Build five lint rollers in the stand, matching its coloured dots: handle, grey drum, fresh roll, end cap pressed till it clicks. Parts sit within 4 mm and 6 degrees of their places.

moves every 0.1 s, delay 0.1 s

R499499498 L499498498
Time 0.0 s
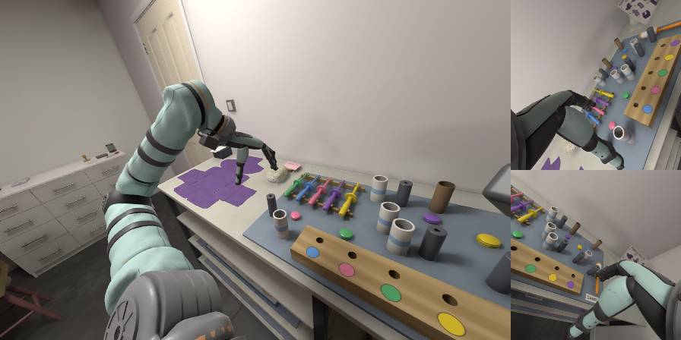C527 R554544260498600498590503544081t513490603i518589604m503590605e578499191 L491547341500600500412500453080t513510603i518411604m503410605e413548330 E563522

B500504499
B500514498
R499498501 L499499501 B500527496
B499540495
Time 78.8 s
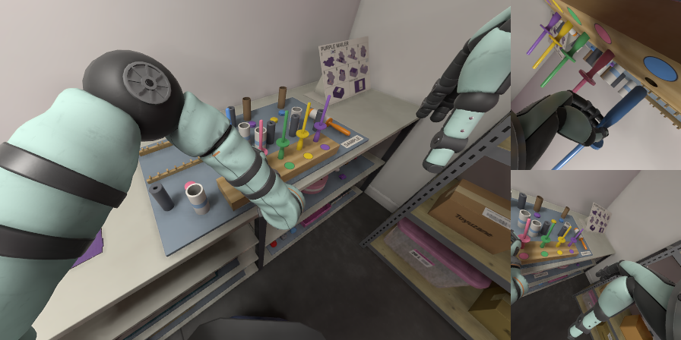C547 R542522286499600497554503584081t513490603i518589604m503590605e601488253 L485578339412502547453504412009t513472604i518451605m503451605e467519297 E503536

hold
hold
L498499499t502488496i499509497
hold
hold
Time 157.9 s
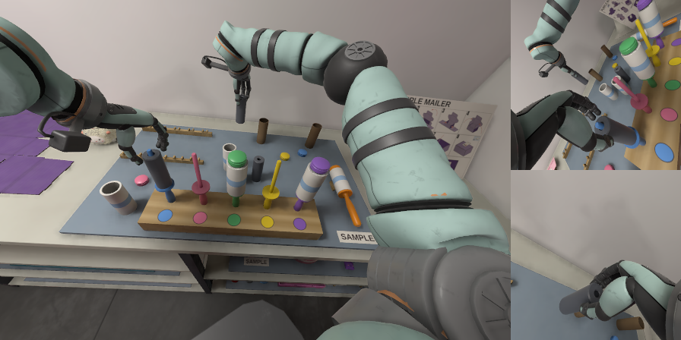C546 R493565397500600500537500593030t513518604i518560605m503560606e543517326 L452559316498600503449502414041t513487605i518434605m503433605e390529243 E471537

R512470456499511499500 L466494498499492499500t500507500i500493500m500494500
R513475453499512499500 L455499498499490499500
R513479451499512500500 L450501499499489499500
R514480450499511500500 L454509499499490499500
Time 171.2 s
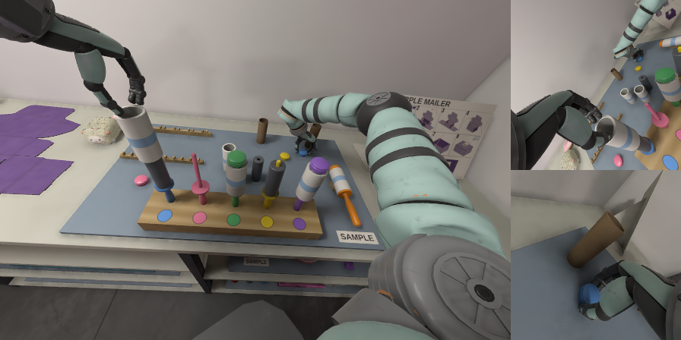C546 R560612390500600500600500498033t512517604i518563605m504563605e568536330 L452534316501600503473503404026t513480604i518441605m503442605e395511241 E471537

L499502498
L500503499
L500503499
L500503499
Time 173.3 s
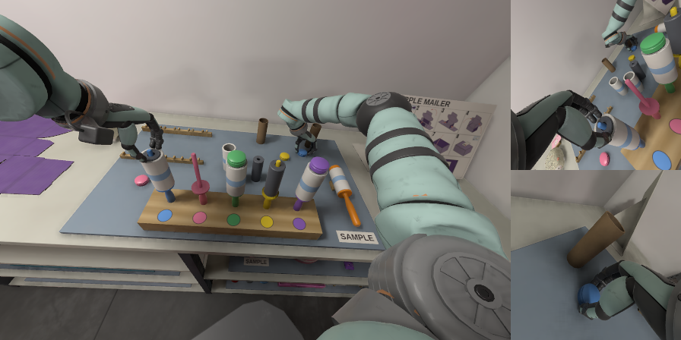C546 R560612390500600500600500498033t513517605i518563605m504563605e567536330 L452559317500600502473502404027t513481604i518441605m503441605e390524243 E471537

R499481498i500497500 L498483498
R500469498500499500500 L492482498500498500500
R500458498500497500500m500497499 L483485497500495500500
R499451497500496500500 L469490495500491500500
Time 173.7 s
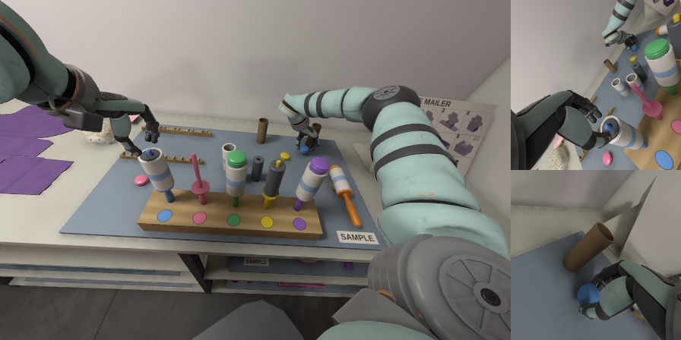C546 R560605390500600500600500499033t513517605i518563606m504563605e569532328 L450554317500600502474502404027t513481604i518441605m503441605e390521242 E471537

R496450496500496500500 L457495493500488500500
R486454490500495500500 L451497493500486500500
R477458484500494499500 L448497494500484501500
R469466478499493499500 L447497493500484501500
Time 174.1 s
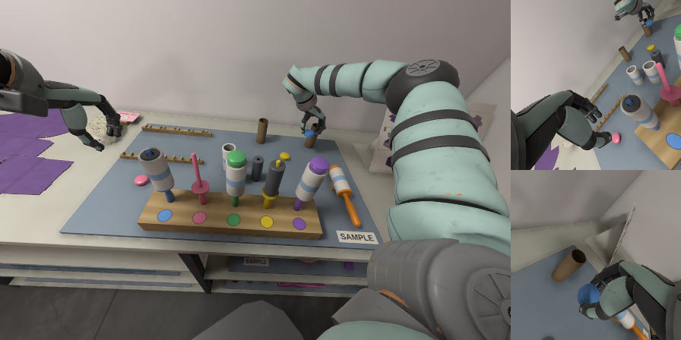C546 R557584388499600501600500506033t513517605i518563606m504563605e572520324 L433552315500600502491502400027t513481604i518441605m503441605e385520232 E471537

R464473475499492500500e495486495 L448497493500484500500
R461479473500492500500e491488497 L447497494500484500500
R459483472500492500500e486488498 L447497494500485501500
R458485471499492500500 L447497493500485501500
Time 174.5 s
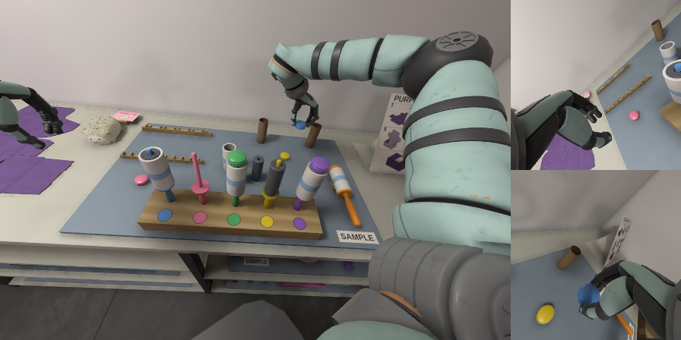C546 R542572378500600501598500518033t513517605i518563606m504563605e571511321 L410551312500600502515502401027t513481604i518441605m503441605e381521222 E471537

R458486471499493500500 L448497493500484501500
R458487471499493501500 L451496494501485501500
R458488471499492501500 L456496495501486501500
R458488472500492500500 L468497495500490501500
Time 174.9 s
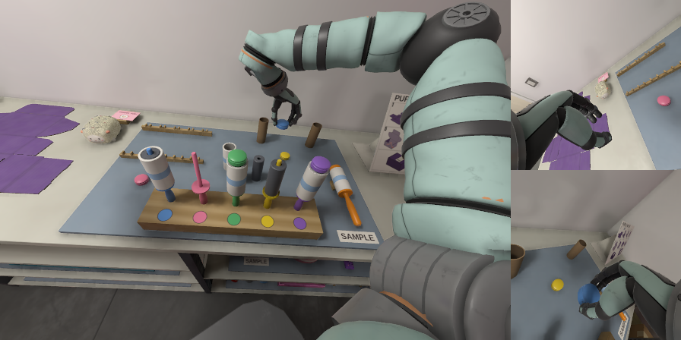C546 R524566365500600500596500530033t513517605i518563606m504563605e564506320 L387550310499600502538502407027t513481604i518441605m503441605e379521216 E471537

R458488472500492500500 L479498497500494501500
R459487472499492501500 L490499498500497500500
R460487471499493501500
R460487471500493500500
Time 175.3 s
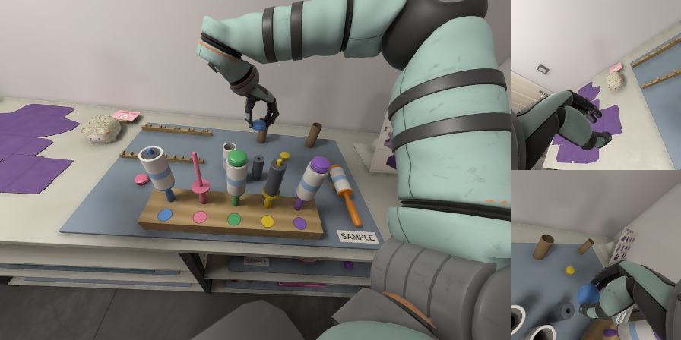C546 R505561353500600500591500541033t513517605i518563606m504563605e552501318 L376549309499600502547502412027t513481604i518441605m503441605e379522214 E471537

R459487472500492500500
R459487472499492501500 L501498499
R460488472499492501500e467497491
R460487472500492501500e466498489
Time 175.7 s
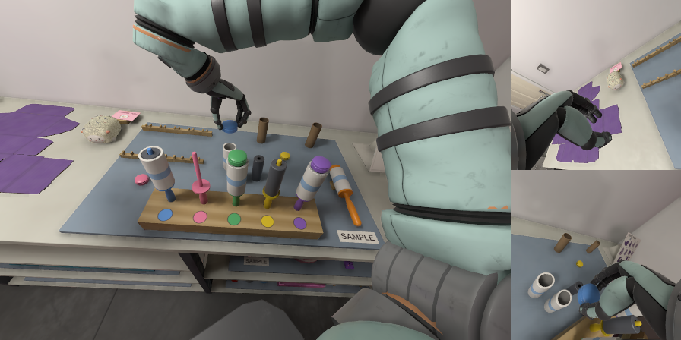C546 R487556340500600500586500552033t513517605i518563606m504563605e538497314 L376549309499600502548502412027t513481604i518441605m503441605e379522214 E471537

R460487472500493501500e464498485
R460488472500492500500e463499482
R460489472500492500500e464500480
R462491473500493501500e466502480
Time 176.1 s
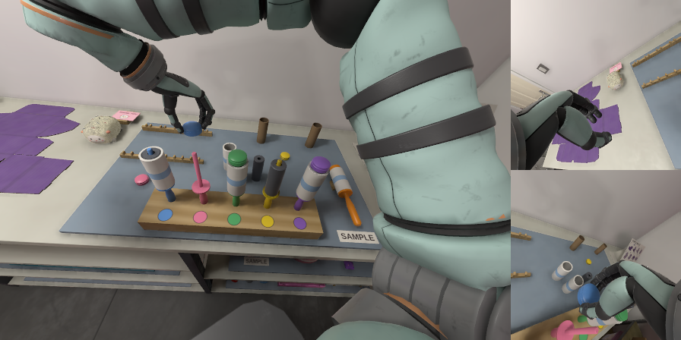C546 R468551328501600500579499562033t513517605i518563606m504563605e522495307 L376550309499600502548502412027t513481604i518441605m503441605e379522215 E471537

R467494476500494501500e470505482
R477498483500495501500
R487503490500497501500
R496503496
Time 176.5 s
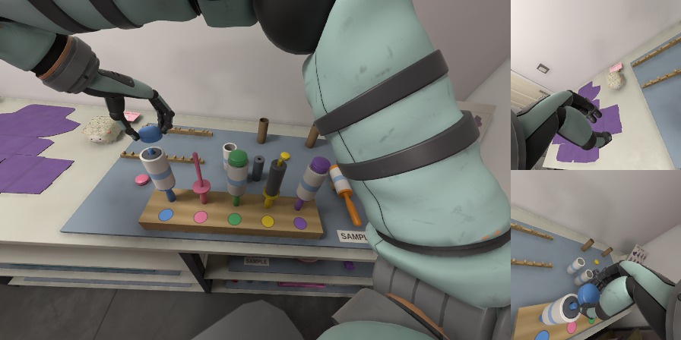C546 R453549318501600500573500569033t513517605i518563606m504563605e510496299 L376550309499600502548502412027t513481604i518441605m503441605e379522215 E471537

hold
hold
hold
R501498499
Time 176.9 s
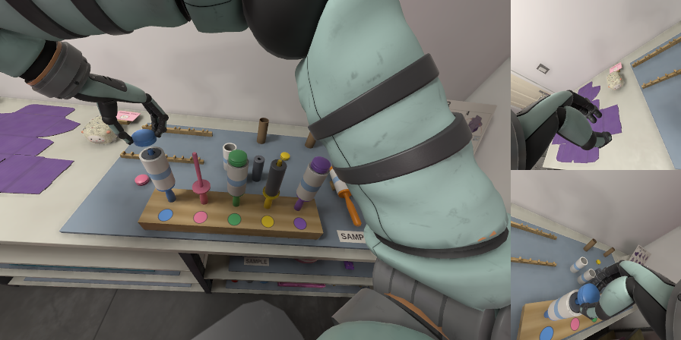C546 R451550317500600500572500569033t513517605i518563606m504563605e509497299 L376550309499600502547502412027t513481604i518441605m503441605e379522215 E471537

hold
hold
R502499500500499500500
hold
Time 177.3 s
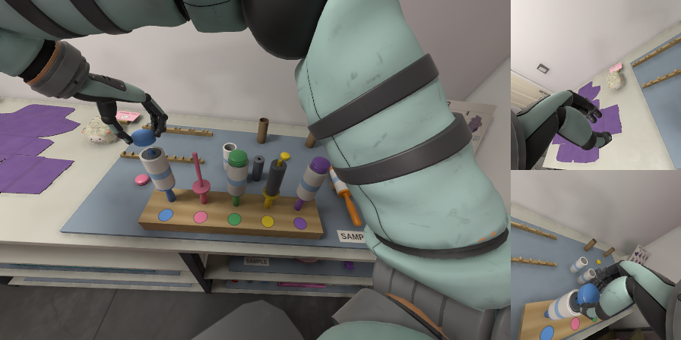C546 R451550317500600500572500569033t513517605i518563606m504563605e509497299 L376550309499600502548502412027t513481604i518441605m503441605e379522215 E471537

hold
hold
R503499500 L502498500
L503498501
R503499500
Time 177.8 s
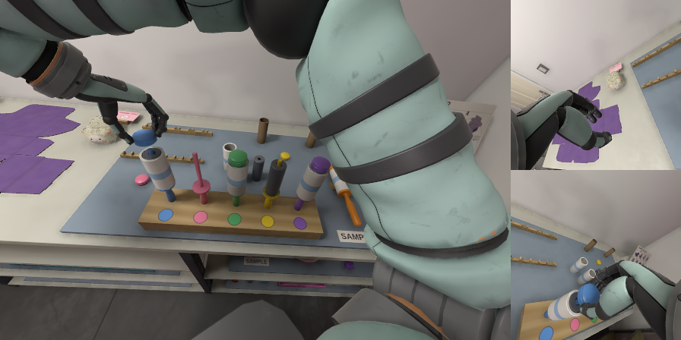C546 R452550317500600500571500570033t513517605i518563606m504563605e509497299 L376550309499600502548502412027t513481604i518441605m503441605e379522215 E471537

hold
L502498499
hold
R502501499t499506499i499496499m500498500
R502507498
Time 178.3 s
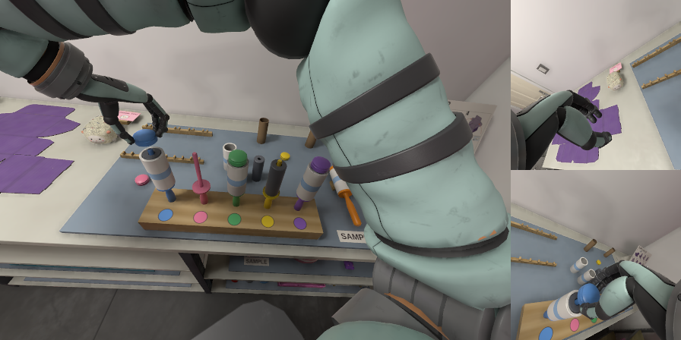C546 R452550317500600500571500570033t513517605i518563606m504563605e509497299 L377550309499600502548502412027t513481604i518441605m503441605e379522215 E471537

R502512497
R501512498
R501509500
R502506500
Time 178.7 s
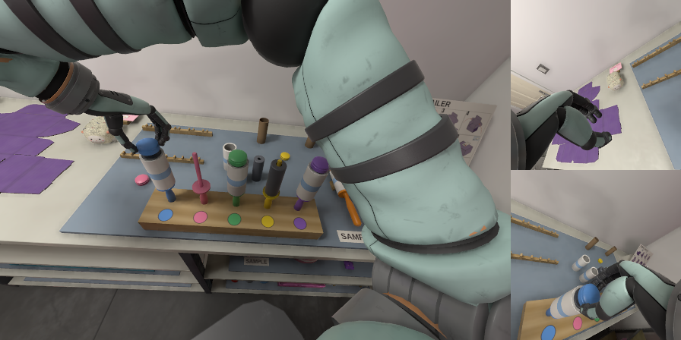C546 R452555317500600500571500570033t512517605i517563605m504563606e509499301 L377550309499600502548502412027t513481604i518441605m503441605e379522215 E471537

R502504499
hold
R502499499501500500500
hold
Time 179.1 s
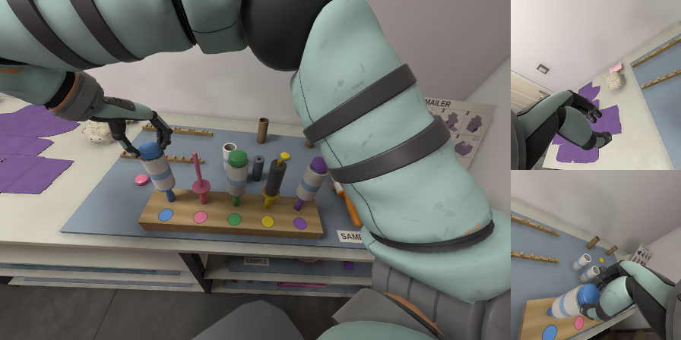C546 R452557317500600500571500570033t512517605i517563605m504563606e508501302 L377550309499600502547502412027t513481604i518441605m503441605e379522215 E471537

hold
R501500500t501510498i500494499m500496499
R502501499t502522494i500486497m500491498
R502504499t504535486i500477493m500487496
R502507500t505540481i500473491m500485495
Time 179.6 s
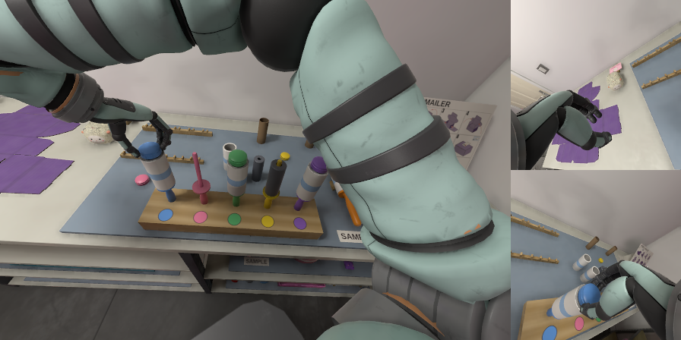C546 R452557317500600501571499570032t512518604i517562605m504563605e508501302 L376550309499600502548502412027t513481604i518441605m503441605e379522215 E471537

R502510500m501484495
R501512500t505537483m501485495
R501511500t505535485i496476492m501487496
Rt504531488i495479494m500489497
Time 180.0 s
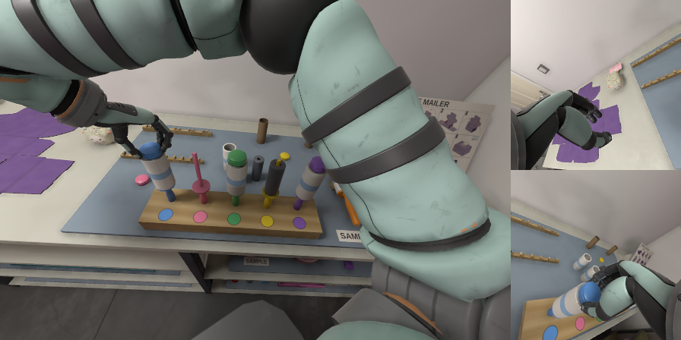C546 R452559317500600502572499570028t512520604i522561605m504561605e507502303 L376550309499600502548502412027t513481604i518441605m503441605e378522216 E471537

R501506501t503527490i496482495m500490497
R501500501t503524492i497484496m500492498
R501496501t503521494i498486497
R501492499t503520494i498487497m500493498
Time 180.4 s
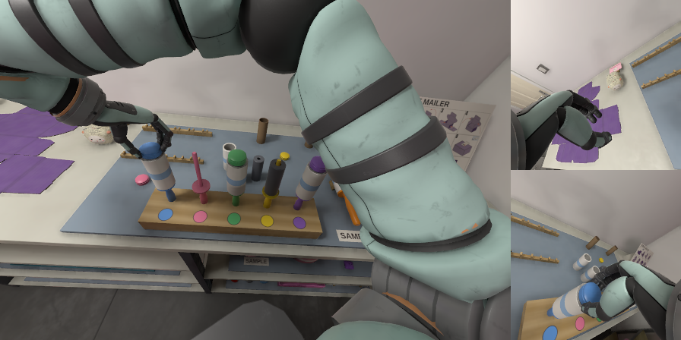C546 R452558317500600501572499570029t511520604i519562605m503561605e508501303 L376550310499600502548502412027t513481604i518441605m503441605e379522216 E471537

R502491498t503519495i499488497
Rt502513497i499492498m501495499
Rt502516496i499490498m501494499
Rt502520495i499488498
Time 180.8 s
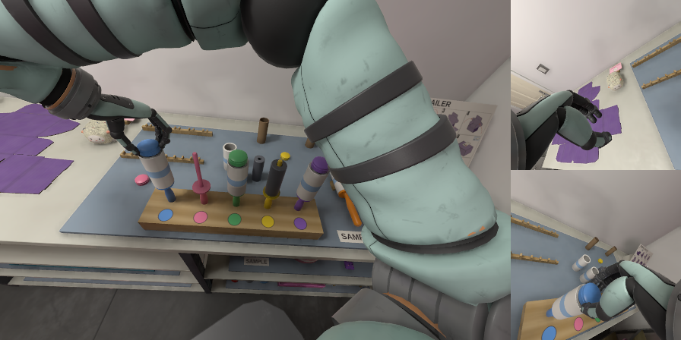C546 R452556316500600501571499570030t511519604i519562605m503561605e508500301 L377549309499600502548502412027t513481604i518441605m503441605e379522215 E471537

Rt503523493i499486497m501492498
Rt503524492i499484496m501491497
Rt503523493
R502499499t502522493i498485496
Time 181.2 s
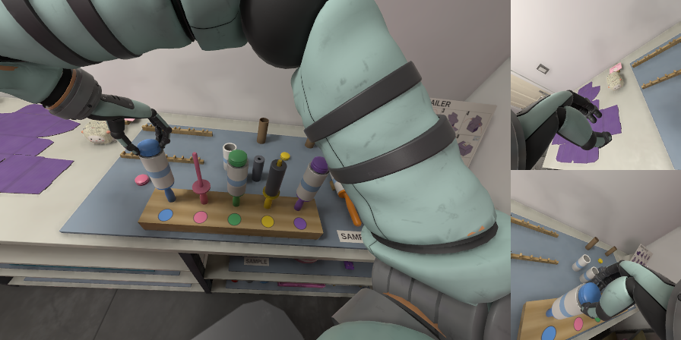C546 R452556317500600501571499570030t512519604i519562605m503562605e508500301 L377550309499600502547502412027t513481604i518441605m503441605e379522215 E471537

R502502499
R502504499t502517496i499489498m500494499
Rt501506499i500496500m500498500
Rt500499500i501500500m500501500
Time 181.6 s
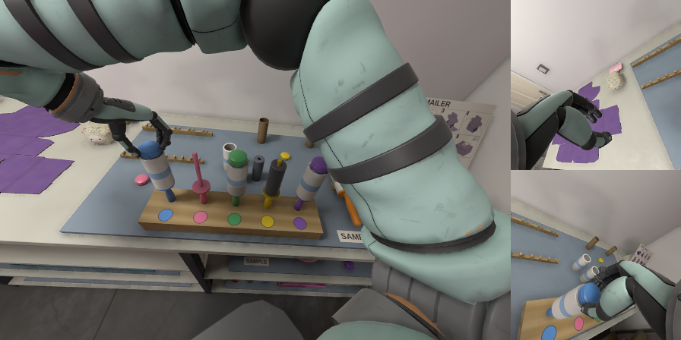C546 R452557316500600501571499570030t511519604i519562605m503562605e508500302 L377550309499600502548502412027t513481604i518441605m503441605e379522215 E471537

Rt500499500i500501500m500501500
R501496499t500499500i500502500m500502500
R502488499t500499500i500502500m500502500
R502478500500501500500t500498500i500502500m500502500
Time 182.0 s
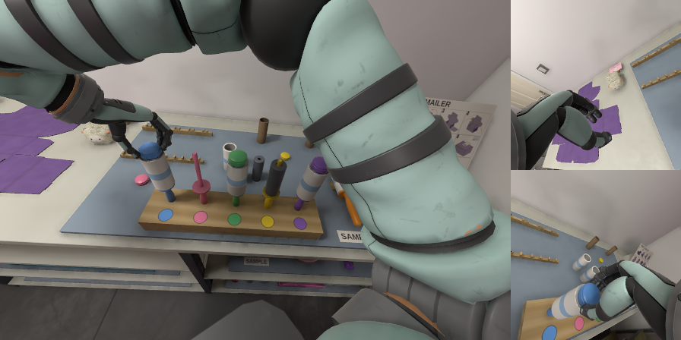C546 R452557316500600501571499570034t511517605i519564606m503563605e508500301 L377550309499600502547502412027t513481604i518441605m503441605e379522215 E471537

R502471500500503500500t501491500i499507500m501507500
R502470499500505500500t501489500i499509500m501509500
R506475502500507500500i499507500
R511482506500510500500
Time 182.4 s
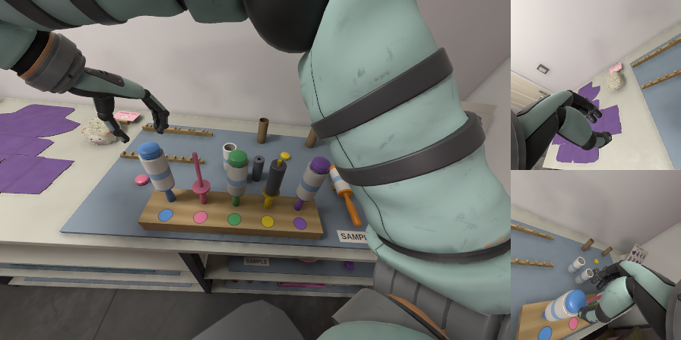C546 R452546316500600501574499567047t512510605i519570606m504570606e508495296 L377550309499600502548502412027t513481604i518441605m503441605e379522215 E471537

R518489512500513500500i499501500
R525495516500516500500
R529498518500518500500e513502514
R530500519500518500500e514503515
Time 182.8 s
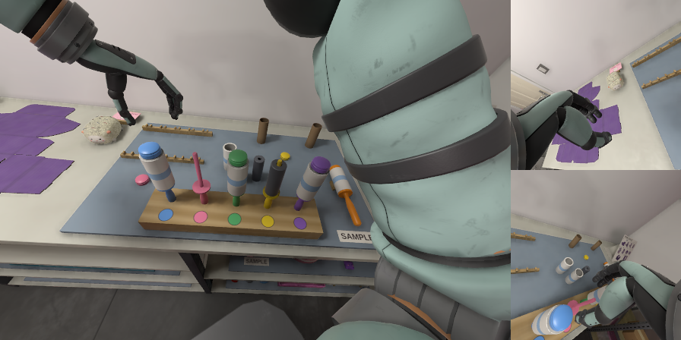C546 R459541322500600500586500551055t512505605i518573606m504573605e512492296 L377550309499600502547502412027t513481604i518441605m503441605e379522215 E471537

R530502519500518500500e513500510
R530502519500518500500e512499508
R531502519500518500500
R531502519500518500500
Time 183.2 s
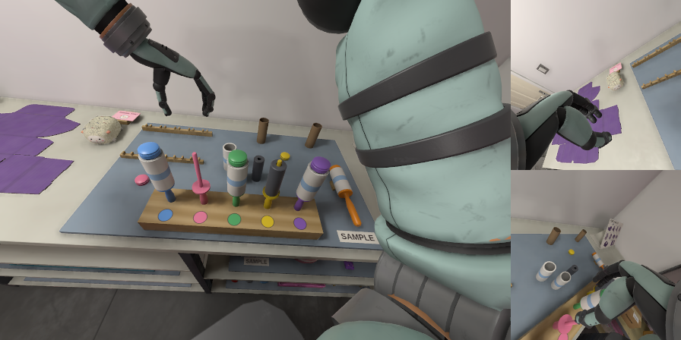C546 R471542330500600500597500525056t512505605i518574606m504574605e519492301 L376550309499600502547502412027t513481604i518441605m503441605e379522215 E471537

R531503520500518500500
R531505520500518500500
R530512519500518500500
R528520517500517500500
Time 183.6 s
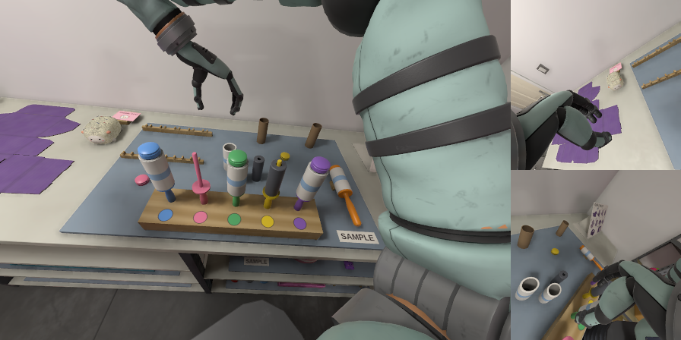C546 R485544339499600500600501497056t512505605i518574606m504574605e527493307 L376550309499600502547502412027t513481604i518441605m503441605e379522215 E471537

R524532514500514499500
R519542511500510500500
R512547507500506500500e512536527
R506549503500503500500
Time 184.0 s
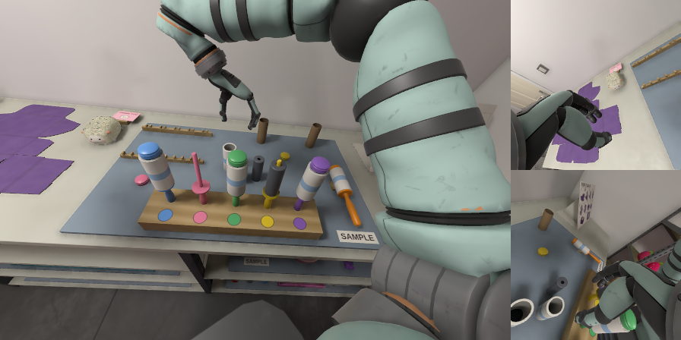C546 R494558346500600500597500475056t512505605i518574606m504574605e535501317 L376550309499600502547502412027t513481604i518441605m503441605e379522215 E471537

R503548500
R501543498
R501532498
R501520499
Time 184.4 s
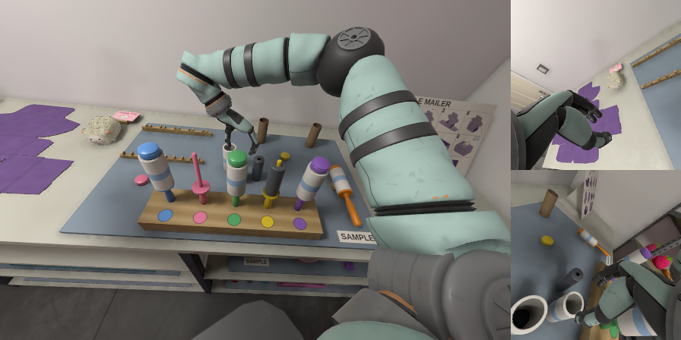C546 R496580347500600500596500473056t512505605i518574606m504574605e537516325 L376550309499600502547502412027t513481604i518441605m503441605e379522215 E471537

R501509499
hold
hold
hold
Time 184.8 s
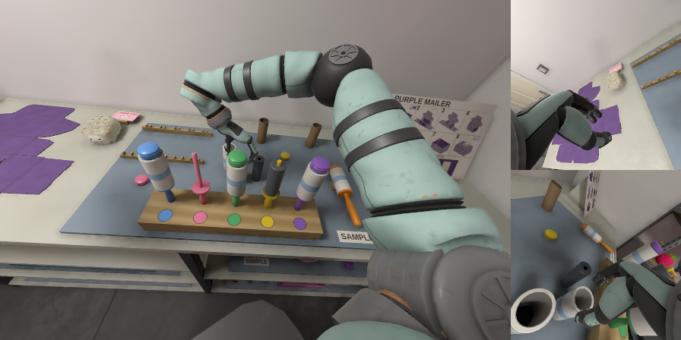C546 R496586347500600500596500473056t512505605i518574606m504574605e537520327 L376550309499600502547502412027t513481604i518441605m503441605e379522215 E471537

hold
R501502499
R501507499
R501511500
R501514500
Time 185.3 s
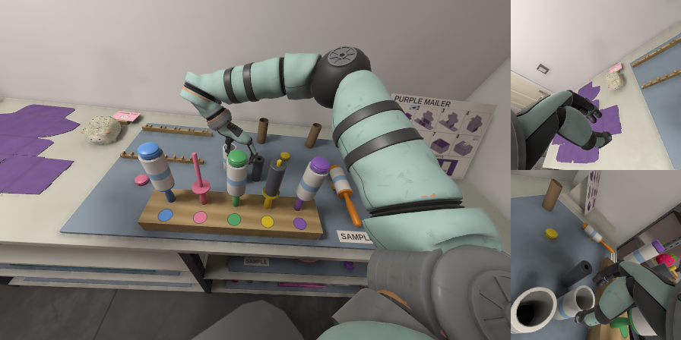C546 R496587347500600500596500473056t512505605i518574606m504574605e537521327 L376550309499600502547502412027t513481604i518441605m503441605e379522215 E471537

R501512499501500500500
R501508499t501503500i500498500m500497500
R501505499t501508500i500493500m500492500
Rt500512500i500489500m500488500
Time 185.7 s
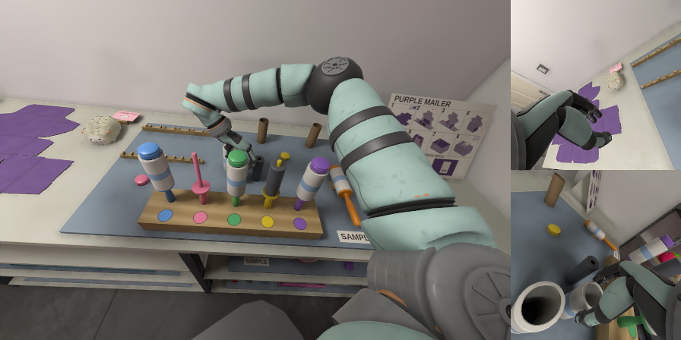C546 R496593347500600500596500473055t512506605i518573606m504573606e537525328 L376550309499600502547502412027t513481604i518441605m503441605e379522215 E471537

Rt500501500i500499500m500499500
Rt500503500i500499500m500499500
Rm500500499
Rt500505499i500498499m500498499
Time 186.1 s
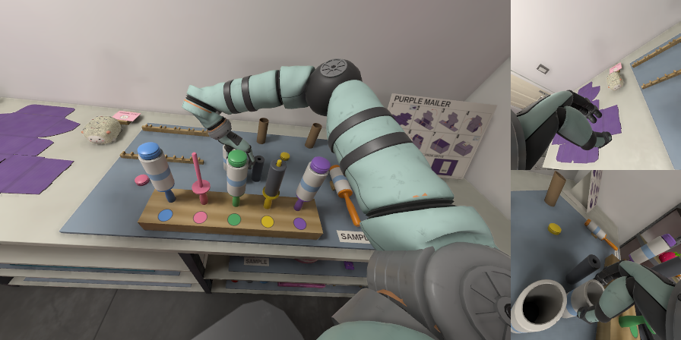C546 R496594347500600500596500473043t513512605i518568606m504567606e537525328 L376550309499600502548502412027t513481604i518441605m503441605e379522215 E471537

R501498499i500497499m500498499
R501491499m500497500
R501482499
R501469499500499500500t500504500i500498500
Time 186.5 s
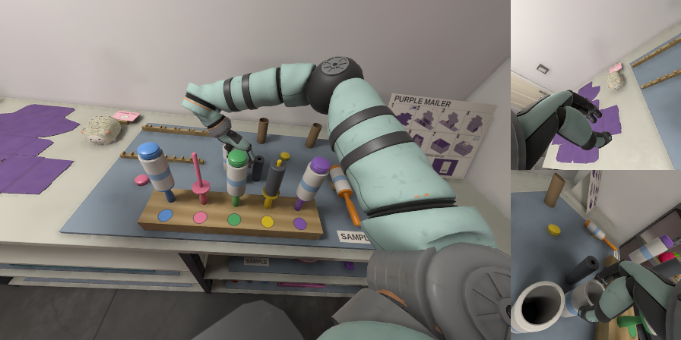C546 R496591347500600500596500473040t513513604i518566605m504566605e537524328 L376550309499600502547502412027t513481604i518441605m503441605e379522215 E471537

R502458499500498500500
R502451499500497500500
R501447499500496500500
R501446499500496500500
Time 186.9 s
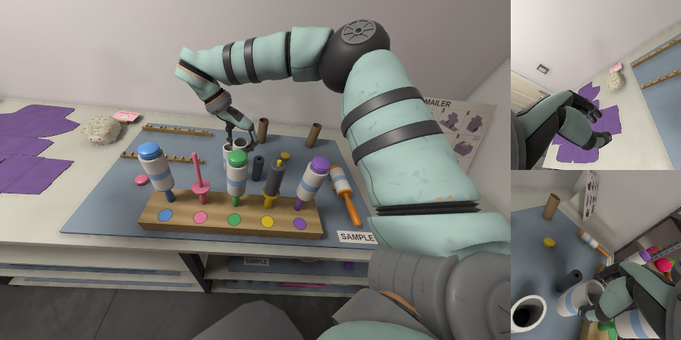C546 R496573347500600500597500477040t513513604i518566605m504566605e537513324 L376550309499600502547502412027t513481604i518441605m503441605e379522215 E471537

R501447499500496500500
R501447499500496500500
R502447498500496499500
R506450493500495499500
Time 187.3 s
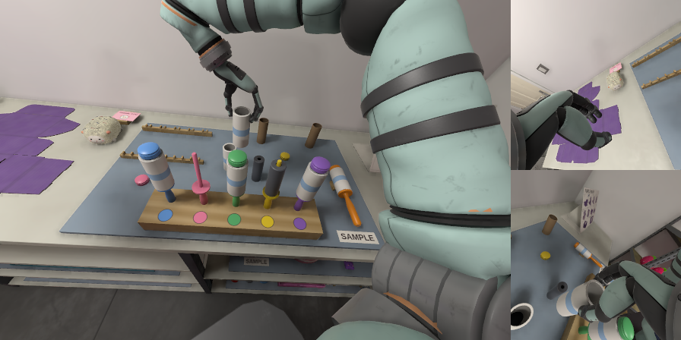C546 R496549347499600500598501483040t513514604i518566605m504566605e535497314 L376550309499600502547502412027t513481604i518441605m503441605e379522215 E471537

R511455485500494500500
R518465475500493500500e519477480
R525476466500492500500
R530488461500492500500
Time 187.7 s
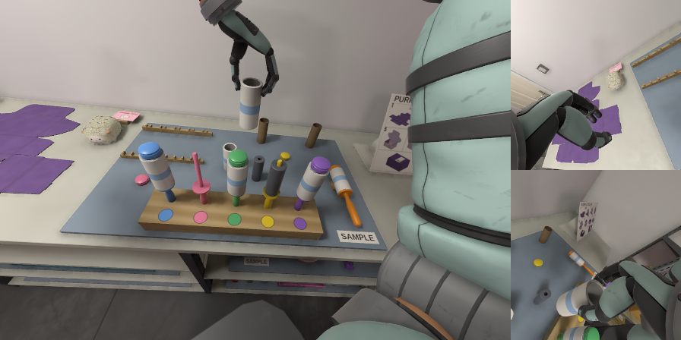C546 R501532339499600500600501492039t513514604i518566605m504565605e539485303 L376550309499600502547502412027t513481604i518441605m503441605e379522215 E471537

R531497459499493499500
R529502460499493499500
R526505464499494500500
R518508475499496500500
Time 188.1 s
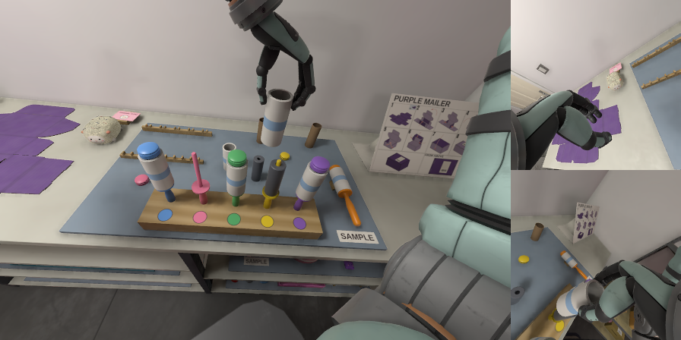C546 R514531322499600501600501504039t513514604i518566605m504565605e557480298 L376550309499600502547502412027t513481604i518441605m503441605e378522215 E471537

R510509486
R504505494499499499500
R502501498
R501499498500500500500 L501498499
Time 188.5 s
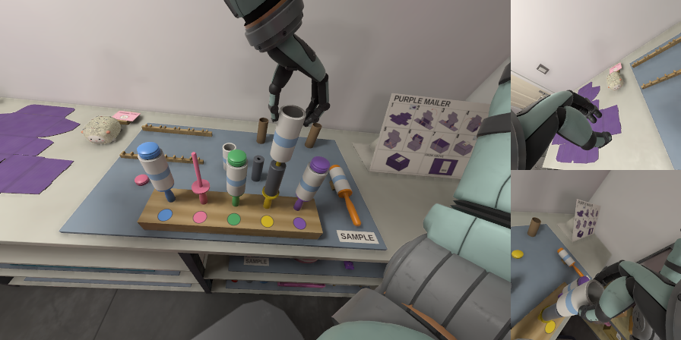C546 R518534317500600500600500507039t513514604i518566605m504565605e565481298 L376550309499600502547502412027t513481604i518441605m503441605e378522215 E471537

hold
hold
hold
R501499500
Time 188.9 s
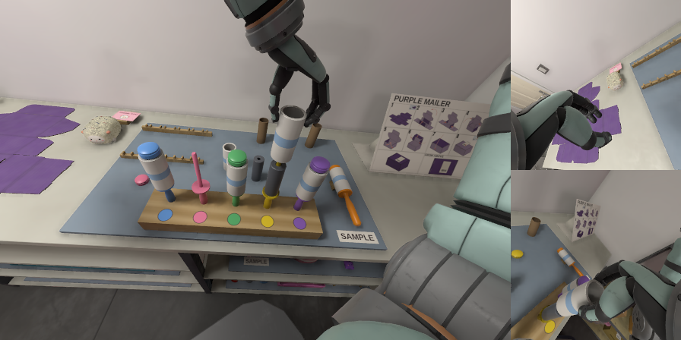C546 R518534316500600500600500507039t513514604i518566605m504565605e565481298 L376549309499600502547502412027t513481604i518441605m503441605e379522215 E471537

hold
hold
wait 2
R501499499
R500499499
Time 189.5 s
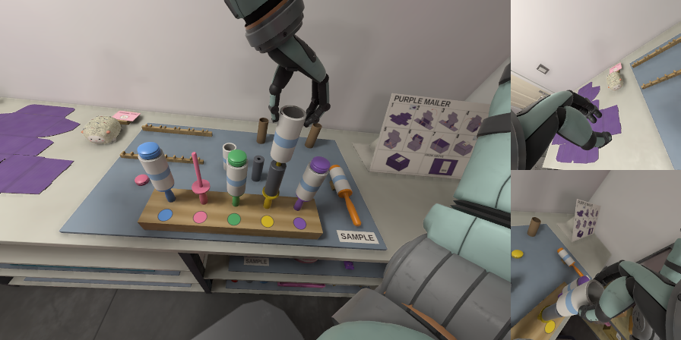C546 R518534317500600500600500507039t513514604i518566605m504565605e565481298 L376550309499600502547502412027t513481604i518441605m503441605e379522215 E471537

hold
hold
hold
R501504499499500500500
R501509499498500500500e499509512
